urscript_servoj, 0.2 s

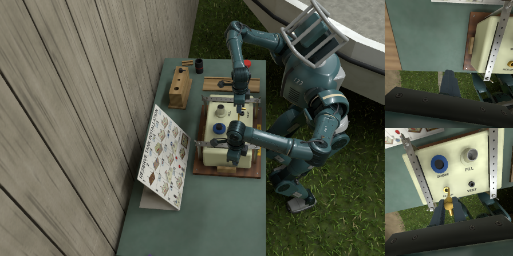R joints 119 4 -94 85 -61 91 100, 391 61 298, 0 -1 -100, -34 -94 1, 19. L joints 120 53 -106 84 -73 101 0, 491 331 291, -1 0 -100, -51 -86 0, 0. Torso joints 307. Base. Camera 761 1151 1593, -8 -62 -78, -97 22 -8
servoj([2.0847, 0.0658, -1.6479, 1.4774, -1.0579, 1.5885, 1.7451]) # right
rq_move(212) # right
servoj([2.1018, 0.9176, -1.8517, 1.4674, -1.2673, 1.7541, -0.0080]) # left
rq_move(255) # left
set_torso([0.307])
set_base([0.000, 0.000, 0.0000])

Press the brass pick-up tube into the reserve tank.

servoj([2.0763, 0.0261, -1.6499, 1.4696, -1.0626, 1.5668, 1.7719]) # right
rq_move(255) # right
set_base([0.000, 0.000, 0.0002])
